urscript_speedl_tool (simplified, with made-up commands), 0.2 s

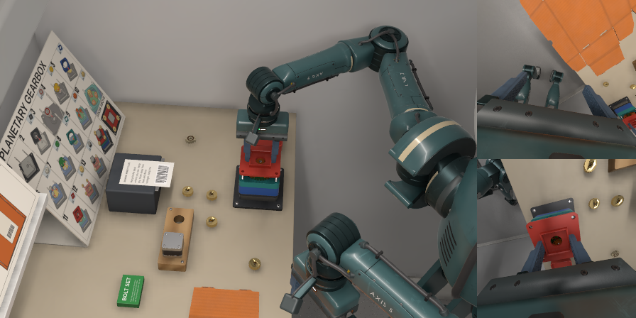R 75 1158 1128, 0 100 0, -100 0 7, 48. L 153 1022 627, 0 100 0, -54 0 84, 110. Base. Camera 1268, 2 72 69, 100 -2 0

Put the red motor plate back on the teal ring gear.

right: speedl(in_tool([-0.005, 0.001, 0.021, 0.00, 0.00, 0.00]), a=5)
right: rq_move(166)
left: speedl(in_tool([0.000, 0.000, 0.000, 0.00, 0.00, 0.00]), a=5)
left: rq_move(0)
set_base([0.000, 0.000, 0.00])
